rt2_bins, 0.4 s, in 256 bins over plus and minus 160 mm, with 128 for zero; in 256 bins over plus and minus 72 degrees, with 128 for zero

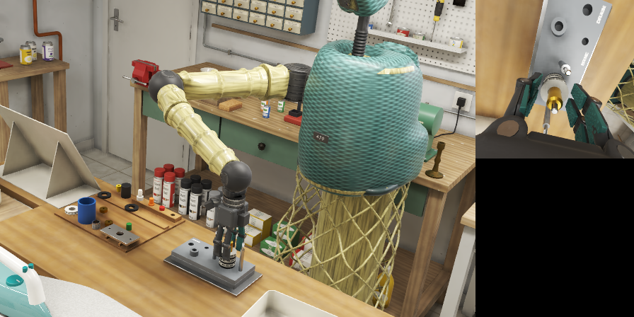R 697 62 98, 0 0 -100, -99 -14 0, 56. Camera 1878 1053 1042, -70 -59 -39, -67 74 9

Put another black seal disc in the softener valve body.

0 128 128 150 128 128 128 129
